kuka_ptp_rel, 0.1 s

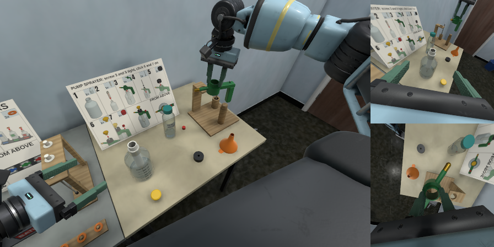R joints 119 48 -95 79 -83 92 -96, 566 -340 1058, 2 2 -100, 80 60 3, 35. L joints 123 63 -134 137 -20 -18 -80, 411 123 1000, 50 -76 -41, -83 -56 1, 110. Torso joints 467. Base. Head -24 47. Camera 146 -32 1385, 62 -28 -74, -41 -91 0

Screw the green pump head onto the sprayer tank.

R: PTP_REL {A1 -0.28, A2 -1.53, A3 0.17, A4 2.58, A5 -0.22, A6 -0.48, A7 7.69}
R: GRIP(25.2)
